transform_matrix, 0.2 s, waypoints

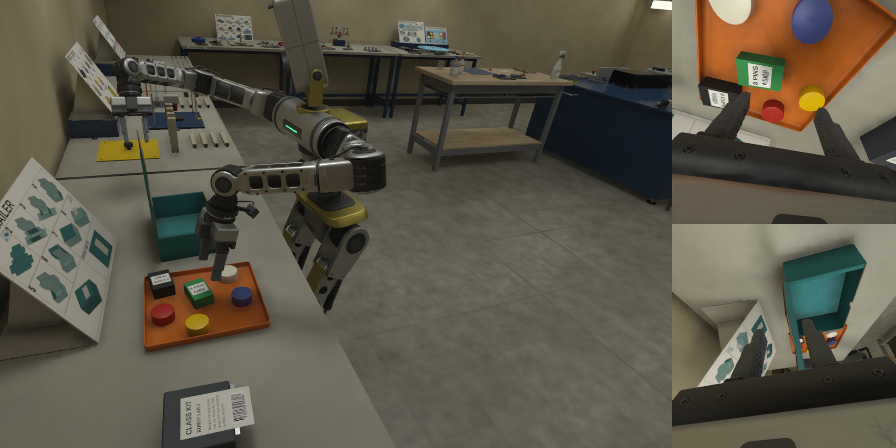R 517 -236 246, 8 49 -87, -99 13 -2, 44. L 485 319 125, 26 0 -97, 1 100 1, 77. Base. Camera 709 1100 708, -51 -70 -50, -83 54 9
right matrix: -0.103 -0.991 0.083 0.517 -0.861 0.131 0.491 -0.236 -0.497 -0.021 -0.867 0.246; gripper: 0.044
left matrix: -0.966 0.007 0.258 0.485 0.008 1.000 0.004 0.319 -0.258 0.006 -0.966 0.125; gripper: 0.077
base: 0.000 0.000 0.000

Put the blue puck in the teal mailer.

right matrix: -0.103 -0.991 0.084 0.517 -0.861 0.131 0.491 -0.236 -0.498 -0.022 -0.867 0.246
left matrix: -0.981 0.043 0.190 0.467 0.044 0.999 0.003 0.323 -0.190 0.011 -0.982 0.129
